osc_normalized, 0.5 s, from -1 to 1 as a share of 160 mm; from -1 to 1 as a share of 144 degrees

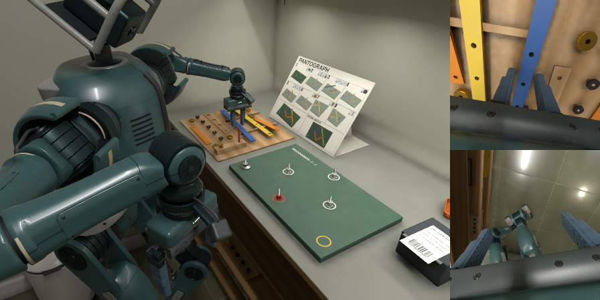R 311 -312 231, -1 0 -100, -38 -92 0, 110. L 217 598 34, 0 0 -100, -81 -58 0, 32. Base. Camera 466 -663 676, -20 83 -52, 97 22 -3

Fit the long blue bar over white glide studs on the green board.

[0.000, 0.000, 0.000, 0.000, 0.000, 0.000, -1.00, 0.001, -0.005, -0.028, 0.000, 0.000, 0.000, 1.00, 0.000, 0.000, 0.000]
